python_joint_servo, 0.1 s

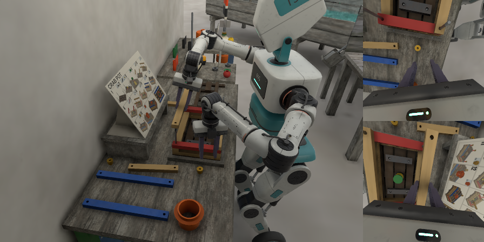R joints 107 17 -93 91 -86 91 -2, 493 -39 206, 20 -5 -98, 95 -23 21, 33. L joints 91 58 -83 117 95 -97 -27, 398 248 147, 0 0 -100, -100 -7 0, 46. Torso joints 315. Base. Camera 548 1055 900, -4 -81 -58, -100 5 -1
right.servo_j([1.863, 0.288, -1.624, 1.584, -1.499, 1.588, -0.041])
right.gripper.move(0.033)
left.servo_j([1.595, 1.019, -1.440, 2.048, 1.655, -1.697, -0.465])
left.gripper.move(0.046)
torso.move(0.315)
base.move(0.000, 0.000, 0.000)

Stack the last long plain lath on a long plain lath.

right.servo_j([1.852, 0.289, -1.631, 1.591, -1.510, 1.578, -0.035])
right.gripper.move(0.017)
